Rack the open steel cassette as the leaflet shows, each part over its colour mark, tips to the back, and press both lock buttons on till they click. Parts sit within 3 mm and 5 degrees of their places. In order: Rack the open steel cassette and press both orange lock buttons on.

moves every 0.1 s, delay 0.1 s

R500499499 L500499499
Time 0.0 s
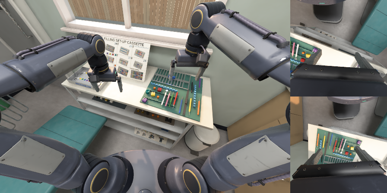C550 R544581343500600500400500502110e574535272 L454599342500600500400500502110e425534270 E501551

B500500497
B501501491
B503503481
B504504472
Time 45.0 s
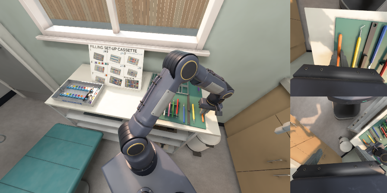C551 R611581269500600500438500579110e576535200 L594653336500600500403500524009e528553326 E552552

hold
L499491500
L498479500
L491464501
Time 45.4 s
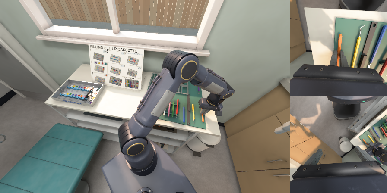C551 R611581269500600500438500579110e576535200 L594652337500600500403500524009e527552325 E552552

L479457503
L460468507
L443483511
L435495512
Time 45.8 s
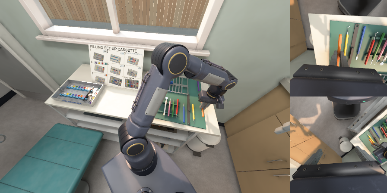C551 R611581269500600500438500579110e576535200 L584636338501600501403501524009e514544324 E552552

L434498512
L436499512499499501500
L436499513
L436500512
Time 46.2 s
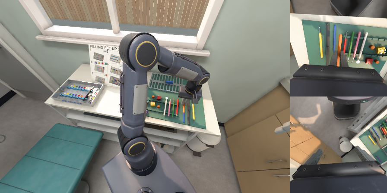C551 R611581269500600500438500579110e576535200 L556635344501600500403501524009e492537321 E552552

L435500512
L435499513
L435499512
L436499512500499500500
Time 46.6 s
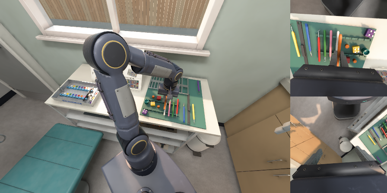C551 R612581269500600500438500579110e576535200 L529635350501600500403501524009e472535313 E552552

L436499512
L435499513
L436499512
L435499513
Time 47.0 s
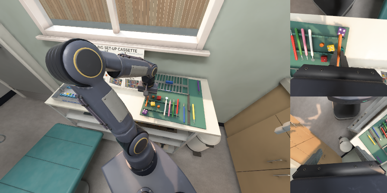C551 R612581269500600500438500579110e576535201 L501635355501600500403501523009e460535302 E552552

L437499512501499501500
L436499512
L434499513
L436499513
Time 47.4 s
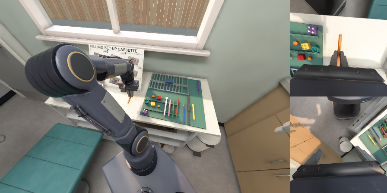C551 R612581269500600500438500579110e576535201 L472635361501600500402501522009e458535296 E552552

L435499513500499501500
L437499512
L435499513
L434499513
